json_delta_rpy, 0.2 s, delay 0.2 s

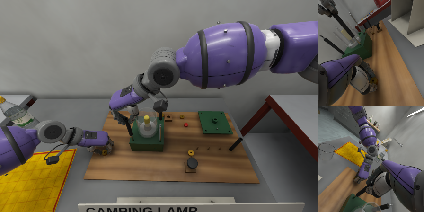R 420 106 956, 4 6 -100, 5 100 7, 5, tips 15 36 124, 24 56 126, 6 57 125, -10 42 57. L 401 236 756, 0 0 -100, -34 94 0, 15, tips 15 -28 124, 24 -59 126, 7 -56 126, -10 -43 56. Base. Head 0 47. Camera 174 0 1287, 68 0 -73, 0 -100 0

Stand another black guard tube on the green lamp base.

{"right": {"position": {"x": -0.1, "y": 0.0, "z": -14.8}, "rotation": {"roll": -0.1, "pitch": 0.1, "yaw": 0.7}, "grip": 0.00, "middle": {"middle_x": 0.0, "middle_y": 0.4, "middle_z": 0.8}, "ring": {"ring_x": 0.0, "ring_y": -1.2, "ring_z": 2.8}}, "left": {"grip": 0.00}}
